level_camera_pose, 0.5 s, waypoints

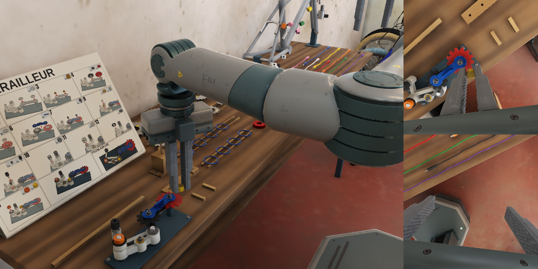R 663 314 1523, 0 100 0, 93 0 38, 128. L -45 453 650, 0 100 0, 89 0 45, 15. Base. Camera 1323, 0 46 89, 100 0 0
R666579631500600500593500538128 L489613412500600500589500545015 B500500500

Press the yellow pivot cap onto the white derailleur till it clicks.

L476618392500600500595500531000
